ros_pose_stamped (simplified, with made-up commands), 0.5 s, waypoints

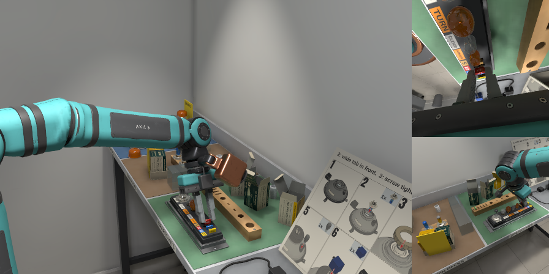R 524 172 60, 9 -43 -90, 98 20 1, 18. Camera 287 -698 636, 24 90 -36, 97 -25 2
pose: {position: {x: 0.5238, y: 0.1718, z: 0.0603}, orientation: {x: 0.618, y: 0.753, z: -0.139, w: 0.175}}
gripper: {position: 0.0184}

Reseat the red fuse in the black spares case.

pose: {position: {x: 0.5239, y: 0.1722, z: 0.0500}, orientation: {x: 0.617, y: 0.754, z: -0.143, w: 0.173}}
gripper: {position: 0.0145}
